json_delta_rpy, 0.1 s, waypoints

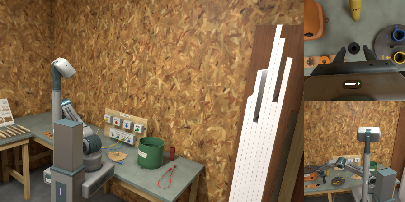R 480 533 117, 49 -10 -87, -20 -98 0, 57. Base. Camera -1052 -821 892, 91 34 -22, 37 -93 8

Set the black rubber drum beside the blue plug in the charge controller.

{"arm": {"position": {"x": 11.5, "y": -2.2, "z": -20.2}, "rotation": {"roll": 0.1, "pitch": 0.2, "yaw": -0.2}}, "base": {"forward": 0.5, "left": 0.0, "turn_left": 0.0}}
